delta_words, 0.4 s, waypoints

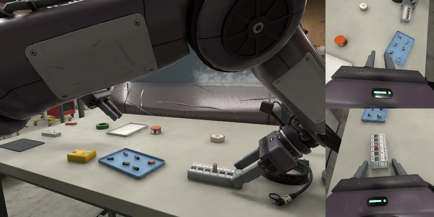R 174 246 449, -68 67 30, 41 0 91, 70. L -167 153 700, 69 71 -15, -21 0 -98, 26. Camera 275, -1 19 98, 100 3 0

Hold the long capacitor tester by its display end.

R left 1 down 10 tipaway 0 close 54 L right 0
